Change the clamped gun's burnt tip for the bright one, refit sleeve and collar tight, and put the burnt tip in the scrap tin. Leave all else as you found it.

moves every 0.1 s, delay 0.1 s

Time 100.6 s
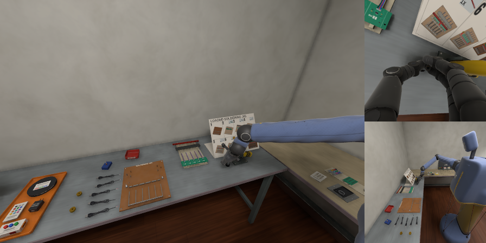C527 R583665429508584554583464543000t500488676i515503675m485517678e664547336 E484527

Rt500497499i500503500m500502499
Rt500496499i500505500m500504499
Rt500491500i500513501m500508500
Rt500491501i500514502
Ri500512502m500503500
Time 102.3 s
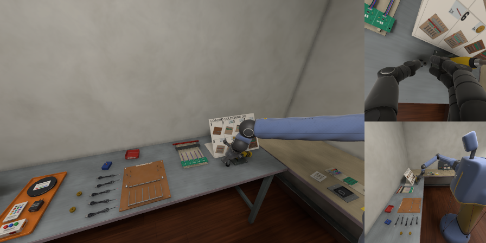C527 R584652425510582556583462541017t500480676i515519677m485520678e667545331 E484527

R517451504507503496500t500500501i500499501e510492485
R520449507508504496500m500499500e509492486
R524450510509505495500
R526453511509504495500
R527458513509504495500
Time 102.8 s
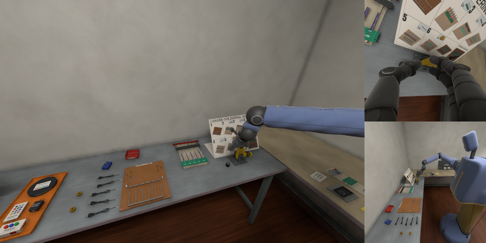C527 R595627430518573566582452530016t500480677i515518678m485519678e673542323 E484527

R525468513507504496500
R519484516505503497500
R513500517503501498500
R509511518
R506514516e499504503
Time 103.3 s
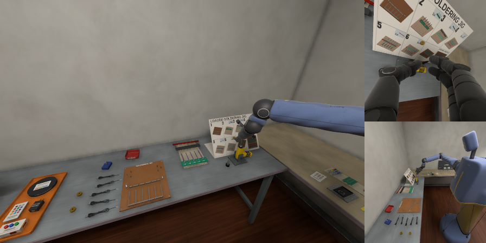C527 R605622439524567570581447524016t500480677i515518678m485518678e674543320 E484527

R503511512e499501502
R501505507
R500502502
hold
hold
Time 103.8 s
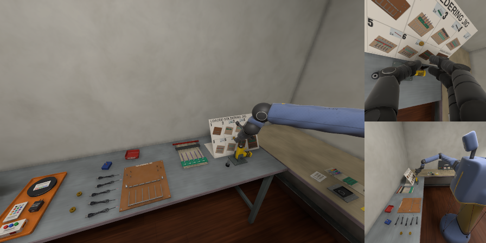C527 R607626443524567570581446523016t500480677i515518678m485518678e674543321 E484527

hold
R498497499t500506500i500494500m500495500
hold
Rt500506500i500494500m500495500
Rt500506500i500494500m500495500
Rt500506500i500494500m500495500
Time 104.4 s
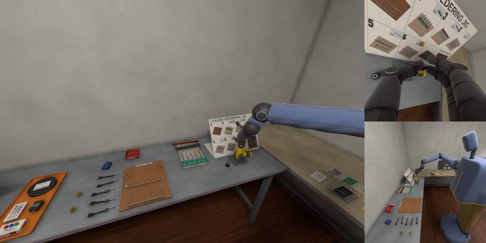C527 R606625443524567571581446523004t500486677i515512679m485513678e674543321 E484527

Rm500495500
Rt500502499i500498499m500499499
Rt500504497i500498498m500497498
Rt500507496i500496497m500495497
Rm500494498
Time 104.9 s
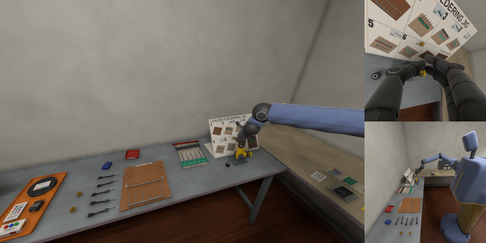C527 R606625443524567571581446523000t500491676i515506677m485511678e674543321 E484527

Ri500497499
hold
Rm500494498
hold
R499498498
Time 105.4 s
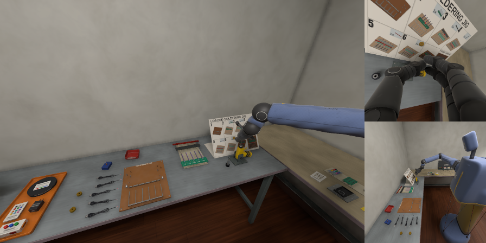C527 R606625443524567571581446523000t500491676i515505676m485510678e674543321 E484527

R499497498
hold
hold
hold
R499494498
R499489498t500505498i500499500m500495498
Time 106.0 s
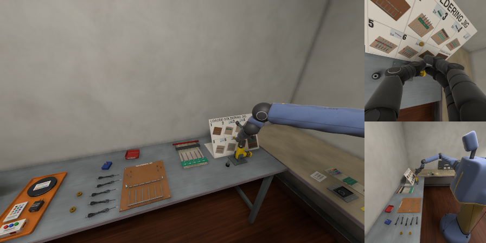C527 R606625442524567571581446523000t500491676i515505676m485510678e674543321 E484527

R499481498
R497477497t500504499
R488479494497499500500m500496498
R477487489495497500500
R465499484492495500500m500495498e487487516
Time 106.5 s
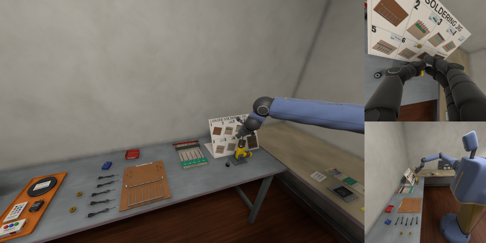C527 R603617441522568569581447526000t500491676i515505677m485511678e672540323 E484527

R458512480489493501500e483485520
R454521478487493501500e480487524
R454526477487492501500
R454529478487492501500
R455529479487492502500
